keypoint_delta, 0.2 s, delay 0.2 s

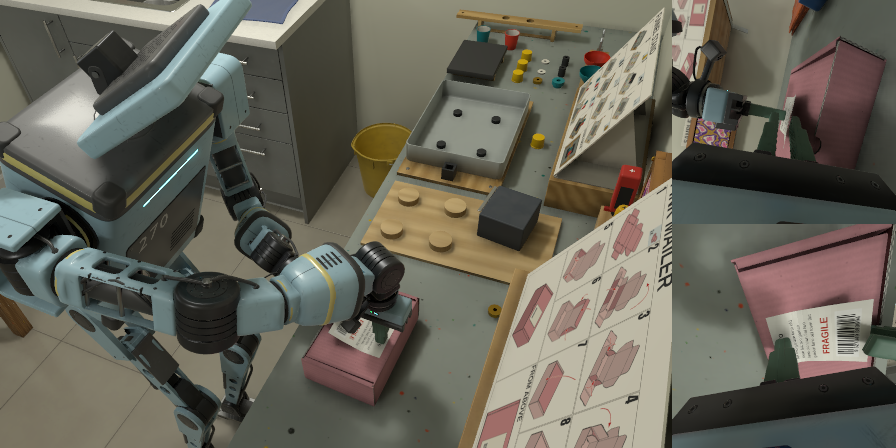R 16 1001 699, 0 100 1, -89 0 45, 0. L -70 986 744, 67 17 -72, -17 98 8, 16. Base. Camera 1085, -5 70 71, 100 7 0

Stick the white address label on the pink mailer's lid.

R501508499504500499496500503 L474493529500501500500501500
